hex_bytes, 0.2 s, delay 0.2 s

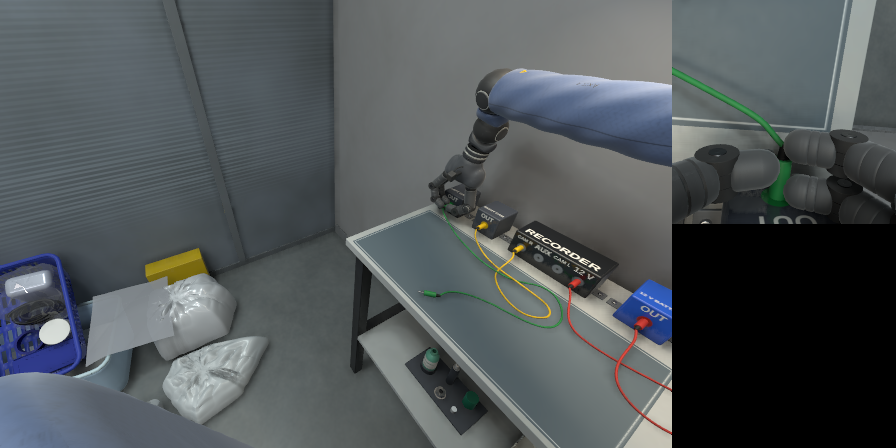R 334 491 726, -16 98 13, -56 -20 81, 2, tips 0 -14 159, 15 9 161, -15 11 161. Base. Camera 523, 0 61 79, 100 0 0

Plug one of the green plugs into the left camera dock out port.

800800800800800800EB58007CB800800831801800828802800800800
